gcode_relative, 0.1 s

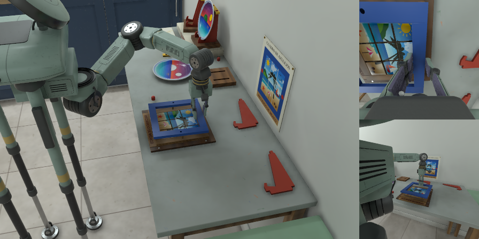R 676 -52 73, 0 -1 -100, 100 -5 0, 27. Base. Camera 360 -1109 959, 16 75 -64, 98 -22 0

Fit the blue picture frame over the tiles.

G91 G1 X0.9 Y3.1 Z-1.8 A0.2 B0.1 C0.7 S18.1
